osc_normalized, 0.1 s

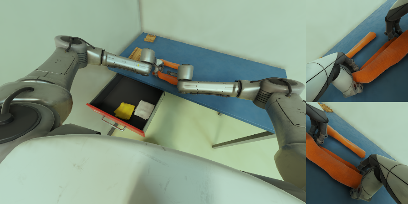R 646 -60 148, 0 0 -100, 97 -26 0, 45, tips 14 20 134, 25 81 136, 6 81 135, -11 82 132. L 701 119 149, -1 0 -100, -94 35 1, 30, tips 15 -29 133, 25 -74 135, 6 -75 135, -11 -70 131. Base. Head 14 60. Camera 122 17 729, 48 12 -87, 24 -97 0

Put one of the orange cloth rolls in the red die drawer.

[0.000, 0.000, 0.000, 0.000, 0.000, 0.000, 0.50, 0.007, 0.053, -0.010, -0.003, -0.030, -0.004, 0.000, -0.017, -0.003, 0.000, -0.009, 0.000, 0.000, 0.000, 0.000, 0.000, 0.000, 0.000, 0.32, 0.000, 0.011, 0.001, 0.000, -0.010, 0.000, 0.000, -0.010, 0.003, 0.000, -0.020, 0.000, 0.000, 0.000, 0.000, 0.000, 0.000]
